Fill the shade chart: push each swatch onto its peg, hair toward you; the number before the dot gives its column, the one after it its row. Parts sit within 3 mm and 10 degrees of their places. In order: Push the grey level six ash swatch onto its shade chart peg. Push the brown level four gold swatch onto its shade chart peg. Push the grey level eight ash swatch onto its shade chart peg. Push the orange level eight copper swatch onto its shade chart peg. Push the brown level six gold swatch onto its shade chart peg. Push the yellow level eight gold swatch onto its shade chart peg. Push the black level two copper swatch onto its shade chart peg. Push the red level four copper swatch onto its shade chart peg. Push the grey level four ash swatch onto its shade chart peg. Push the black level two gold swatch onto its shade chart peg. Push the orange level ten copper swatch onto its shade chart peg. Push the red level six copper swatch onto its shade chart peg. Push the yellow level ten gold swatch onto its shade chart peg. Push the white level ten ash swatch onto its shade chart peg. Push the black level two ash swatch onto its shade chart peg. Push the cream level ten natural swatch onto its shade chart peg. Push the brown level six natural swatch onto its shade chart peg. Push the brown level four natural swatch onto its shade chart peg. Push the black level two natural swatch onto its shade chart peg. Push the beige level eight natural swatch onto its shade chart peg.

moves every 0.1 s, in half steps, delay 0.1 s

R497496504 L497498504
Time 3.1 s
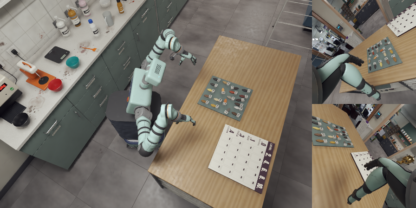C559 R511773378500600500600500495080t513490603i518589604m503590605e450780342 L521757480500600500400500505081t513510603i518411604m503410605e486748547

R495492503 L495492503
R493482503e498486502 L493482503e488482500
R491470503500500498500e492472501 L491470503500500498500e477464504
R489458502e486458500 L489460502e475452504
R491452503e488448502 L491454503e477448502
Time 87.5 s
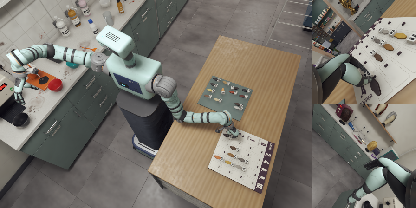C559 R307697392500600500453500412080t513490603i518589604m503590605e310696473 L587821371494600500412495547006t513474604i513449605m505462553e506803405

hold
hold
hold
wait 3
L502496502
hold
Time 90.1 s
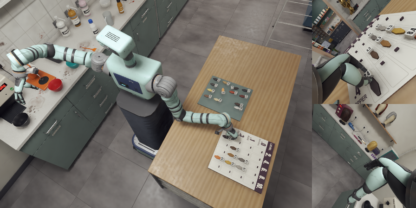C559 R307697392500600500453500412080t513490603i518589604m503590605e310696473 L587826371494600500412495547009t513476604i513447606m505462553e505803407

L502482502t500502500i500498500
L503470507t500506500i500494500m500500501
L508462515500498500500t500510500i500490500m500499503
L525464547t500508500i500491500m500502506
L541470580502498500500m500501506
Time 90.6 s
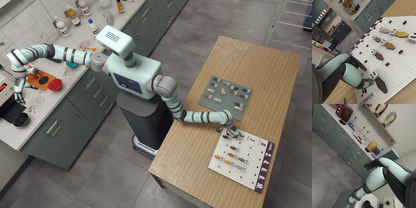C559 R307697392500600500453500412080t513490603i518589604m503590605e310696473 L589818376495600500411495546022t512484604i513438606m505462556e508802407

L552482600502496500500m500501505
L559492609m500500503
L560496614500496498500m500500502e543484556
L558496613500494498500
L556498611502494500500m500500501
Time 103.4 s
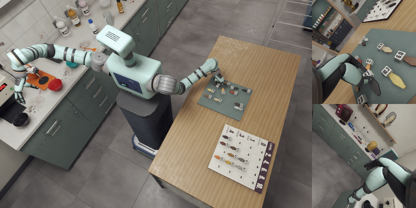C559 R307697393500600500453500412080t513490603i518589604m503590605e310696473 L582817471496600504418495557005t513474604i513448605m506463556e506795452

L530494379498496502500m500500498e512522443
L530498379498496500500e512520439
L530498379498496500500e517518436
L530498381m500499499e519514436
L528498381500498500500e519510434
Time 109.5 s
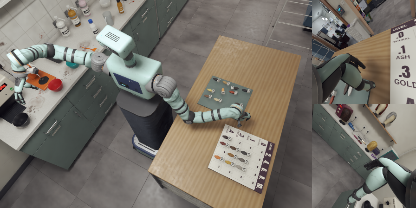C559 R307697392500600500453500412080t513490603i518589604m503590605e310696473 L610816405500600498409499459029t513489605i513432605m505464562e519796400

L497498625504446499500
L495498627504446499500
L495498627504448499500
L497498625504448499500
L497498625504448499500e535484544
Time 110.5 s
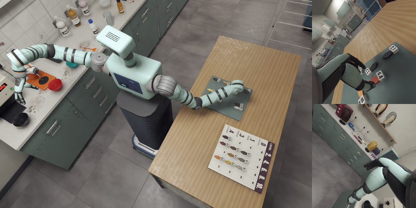C559 R307697393500600500453500412080t513490603i518589604m503590605e310696473 L609819470501600504480504402029t513489605i513432605m505464562e534789428

L498514522502490498500e499492528
L499506504
L498500500500500500500
hold
hold
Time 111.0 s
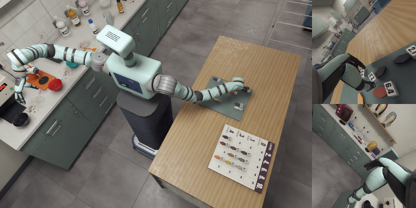C559 R307697393500600500453500412080t513490603i518589604m503590605e310696473 L609822475501600505488505401029t513489605i513432605m505464562e534788432

L500498498
hold
L500504498t500495500i500505500
L498514500
L498520500t500495500i500505500
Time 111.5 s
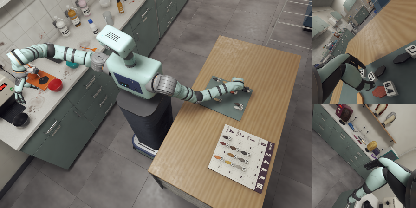C559 R307697393500600500453500412080t513490603i518589604m503590605e310696473 L609824475501600505488505401024t513486605i513436605m505464562e533788432

L500520500t500496500i500504500
L500512500t500496500i500504500
L500506498t499496500i499504500
Lt499496500i499504500
Lt500495500i500505500
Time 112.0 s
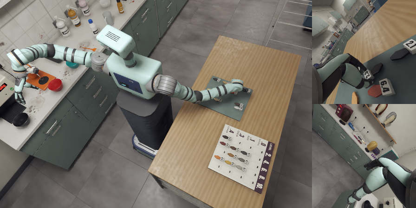C559 R307697393500600500453500412080t513490603i518589604m503590605e310696473 L609827475501600505488505401016t513481605i513441605m505464562e533788433

Lt500495500i500505500
Lt500495500i500505500
Lt500498499i500503499
Lt500493498i501507498m500500499
Lt501489497i502511497m500500497
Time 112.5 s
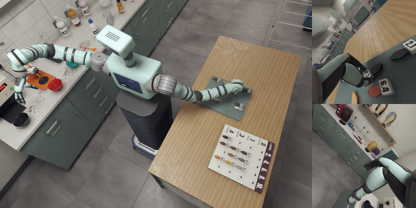C559 R307697393500600500453500412080t513490603i518589604m503590605e310696473 L609827475501600505488505401011t513478605i513445605m505464562e533788432

Lt501488497i502511497
Lt501487497i502512497m500500497
L498496498m500500497
hold
Li501512496m500500497
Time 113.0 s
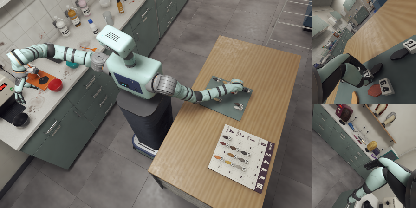C559 R307697393500600500453500412080t513490603i518589604m503590605e310696473 L609827475501600505488505401010t513477605i513445606m505463557e533789432

hold
hold
L500490500m500500498
L500480498
L499468494500504500500
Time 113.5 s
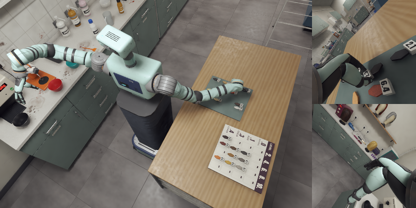C559 R307697393500600500453500412080t513490603i518589604m503590605e310696473 L609826475501600505488505401010t513477605i513445605m505463554e533788432

L498458488500512500500m500499499
L497460467500530500500
L497466445500548500500
L495476434500556500500
L495486432500560500500e454528510
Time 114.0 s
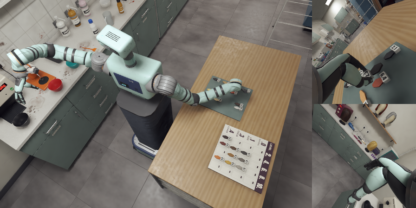C559 R307697393500600500453500412080t513490603i518589604m503590605e310696473 L609817464503600505456505410010t513477605i513445605m505462553e526794430

L495494432500560500500
L495498434498560500500
L497500435498560500500
L497500433498562500500
L497498433498562502500
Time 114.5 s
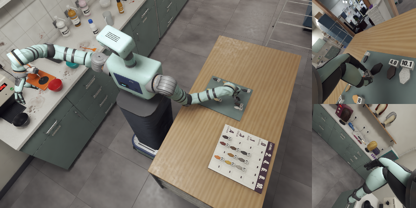C559 R307697393500600500453500412080t513490603i518589604m503590605e310696473 L607816446505600503415506448010t513477605i513445605m505462553e515798435

L497498435498560502500
L497500435498560500500
L497500435498560500500
L497498433498560502500
L499498435498560502500
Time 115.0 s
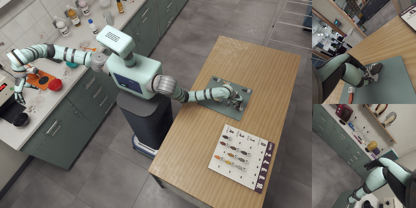C559 R307697393500600500453500412080t513490603i518589604m503590605e310696473 L606816427505600500400505503010t513477605i513445605m505462553e513798441

L499500435498560500500
L497498435498562500500
L497498433498562502500
L499498433498560502500
L499498435498560502500e537482498
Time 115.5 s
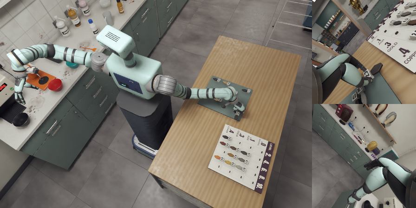C559 R307697393500600500453500412080t513490603i518589604m503590605e310696473 L605816409504600497418505557010t513477605i513445605m505462553e519793446

L499498433498560502500e540482491
L499500433498560502500e545480487
L497498433498560502500e548478482
L497498435500560500500e549474474
L497498435500560500500e550472466
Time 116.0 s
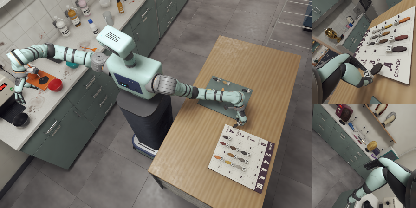C559 R307697393500600500453500412080t513490603i518589604m503590605e310696473 L604816391501600495462505592010t513477605i513445605m505462553e531788441

L497498433498560502500e554470458
L497498433498560502500e553468448
L497500433500558500500
L497504433500558500500
L496508439500554500500
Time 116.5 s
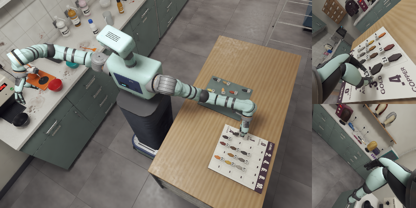C559 R307697393500600500453500412080t513490603i518589604m503590605e310696473 L603818372497600495518506598010t513477605i513445605m505462553e545778425

L497510447500548498500
L498514463500534498500
L497512479500518500500
L497506493
hold
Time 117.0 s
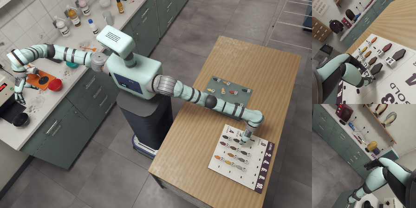C559 R308697392500600500453500412080t513490603i518589604m503590605e310696473 L602821363496600496544506590010t513477605i513445605m505462553e551770412

hold
L500496502
L500498500
L500504500502504498500
L498508502
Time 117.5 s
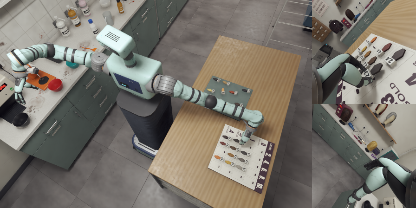C559 R307697393500600500453500412080t513490603i518589604m503590605e310696473 L602822363496600497545505589010t513477605i513445605m505462553e551770411

L498512502
L498514502500502500500
L498512500
L498510500
L500506502
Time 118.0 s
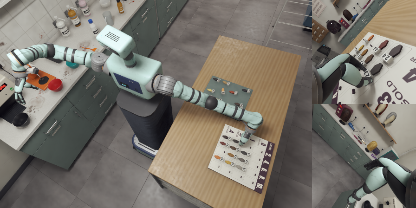C559 R308697393500600500453500412080t513490603i518589604m503590605e310696473 L602826363496600497546504589010t513477605i513445605m505462553e551769409

L500500502
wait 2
L500498500t501491498i502509498
L500496500t500497499i500503499
L498494502t500501500i500499500
L498492502t500501500i500499500
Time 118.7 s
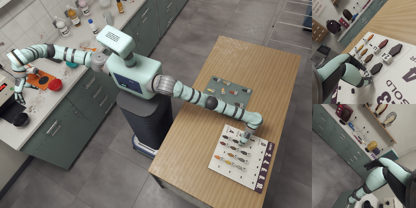C559 R307697393500600500453500412080t513490603i518589604m503590605e310696473 L602826363496600497546504589011t513477605i513444605m505462553e551769409

L500488500t500502500i500498500
L500482500t500502500i500498500
L497470504t500506500i500495500m500500501
L495462515500498500500t500507500i500493500m500501505
L492462547502494500500m500501506
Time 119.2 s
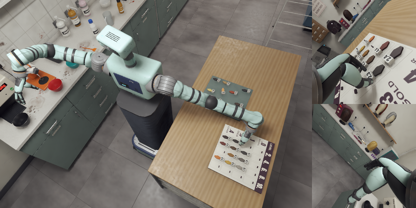C559 R308697392500600500453500412080t513490603i518589604m503590605e310696473 L602822364497600497546504589018t512482605i513440605m505463554e551770413

L488468581502492498500m500501506
L486480607502490498500m500500504e470530592
L484490619502488500500m500500503e466524592
L481496623502488500500e463516589
L482498621502488498500e461510585
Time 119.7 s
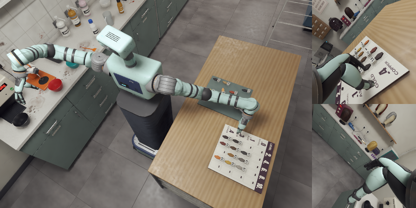C559 R307697393500600500453500412080t513490603i518589604m503590605e310696473 L599816389498600499537502593024t512486605i512435605m505464562e543777438

L484498619502488498500e462502579
L484498621504488501500e463498573
L484498621504488501500e464492567
L484498619504488499500e463490561
L484498619504488499500e467488553
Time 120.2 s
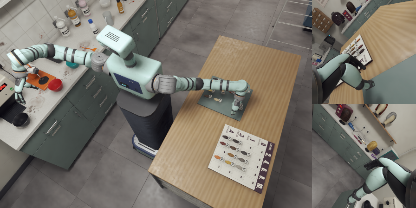C559 R307697393500600500453500412080t513490603i518589604m503590605e310696473 L595816423500600501526499597024t512486605i512435605m505464562e533777457

L482500619504488501500e470486548
L482502617504488501500e473484542
L485504613504488499500e478484535
L488512597504490499500
L489520577502492498500
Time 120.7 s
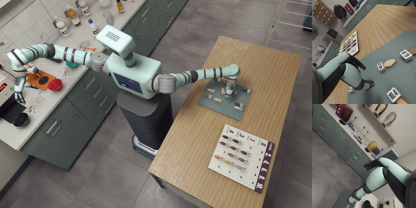C559 R307697393500600500453500412080t513490603i518589604m503590605e310696473 L591818455501600504515496599024t512486605i512435605m505464562e526773468

L494520546502496500500
L497516518
L500508502
hold
hold
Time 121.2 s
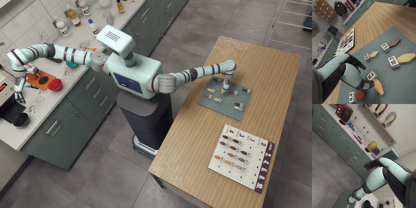C559 R307697393500600500453500412080t513490603i518589604m503590605e310696473 L590822464500600505512495599024t512486605i512435605m505464562e527772468

hold
hold
hold
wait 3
L501508496t500494500i500505500
L501520496
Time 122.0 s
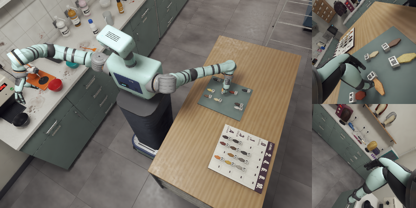C559 R307697393500600500453500412080t513490603i518589604m503590605e310696473 L590823464500600505512495599023t512485605i513436605m505464562e527773468

L500522498i500505500
L500518498t500495500i500505500
L500510498t500496500i500505500
Lt500495500i500505500
L498500500t500495500i500505500
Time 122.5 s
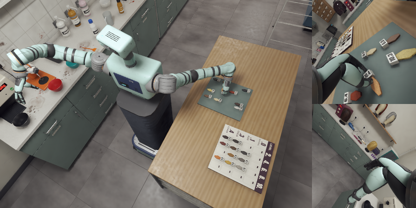C559 R307697393500600500453500412080t513490603i518589604m503590605e310696473 L591827464500600505512495599012t513478605i513444605m505464562e528773466

Lt500495500i500506500
Lt500494500i500506500
Lt500494500i500501500
Lt501495499i501505499
Lt501491497i502509497m500500499
L501500496t501487495i502514495m500500497
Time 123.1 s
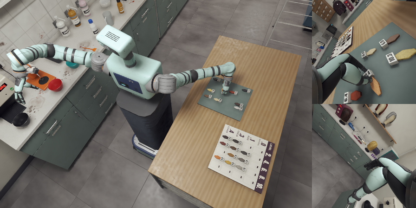C559 R307697393500600500453500412080t513490603i518589604m503590605e310696473 L590827464500600505512495599006t513475605i513448606m505464562e528773466

L501494496i502514495
L500486498t501487496m500500497
L498472498i502512496m500500497
L496460489500496498500
L492456462500490500500
